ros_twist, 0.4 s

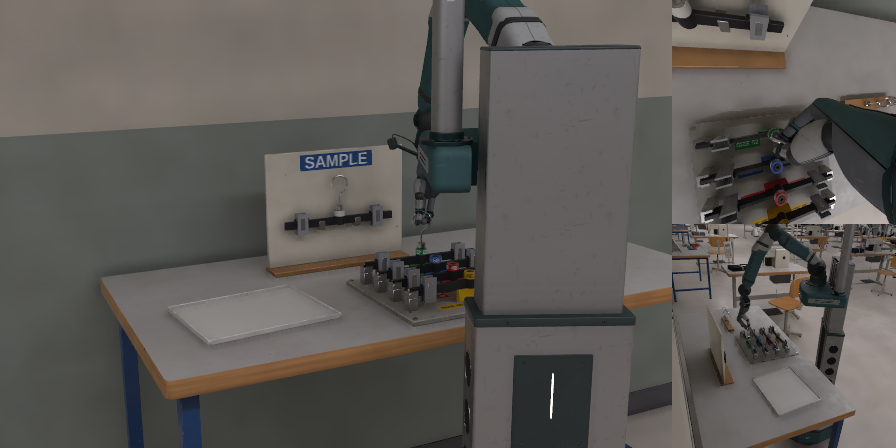R 456 167 152, -56 23 -80, 73 -31 -60, 0, tips 15 44 123, 20 52 124, 4 47 124. Base. Camera -1447 355 593, 97 1 -23, 0 -100 -1

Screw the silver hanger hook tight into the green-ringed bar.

twist: {linear: {x: 0.016, y: 0.007, z: -0.001}, angular: {x: -0.01, y: -0.01, z: -2.11}}
gripper: {position: 0.000}
thumb: {thumb_x: 0.000, thumb_y: 0.000, thumb_z: 0.000}
index: {index_x: 0.000, index_y: 0.000, index_z: 0.000}
middle: {middle_x: 0.000, middle_y: 0.000, middle_z: 0.000}
cmd_vel: {linear: {x: 0.000, y: 0.000}, angular: {z: 0.000}}
